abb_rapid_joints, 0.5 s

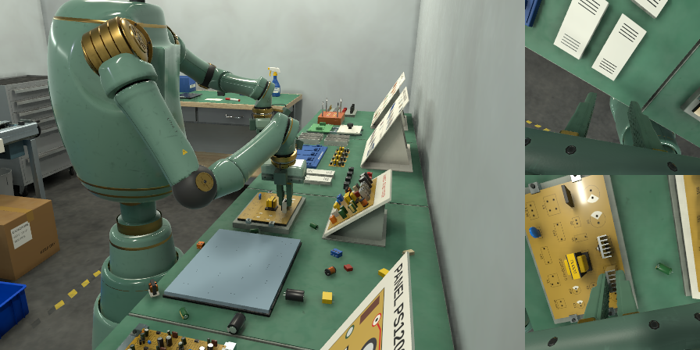R joints 30 16 -43 103 76 -119 20, 414 -68 866, 7 21 -98, 94 -34 0, 11. L joints 45 60 -60 119 96 -106 86, 372 289 907, 1 0 -100, 0 -100 0, 44. Torso joints 388. Base. Camera 297 -1138 1306, 5 95 -32, 100 -5 0
T_ROB_R: MoveAbsJ [30.0,16.4,-43.5,102.6,75.7,-119.4,19.5], vmax, fine, tool0;
T_ROB_R: g_MoveTo 11.0;
T_ROB_L: MoveAbsJ [44.6,60.4,-60.0,118.6,95.5,-105.6,85.8], vmax, fine, tool0;
T_ROB_L: g_MoveTo 43.8;
Set_torso [387.6];
Set_base [0.0,0.0,0.0];

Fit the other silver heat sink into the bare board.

T_ROB_R: MoveAbsJ [29.6,16.6,-43.8,102.5,74.4,-118.2,18.2], vmax, fine, tool0;
T_ROB_R: g_MoveTo 7.1;
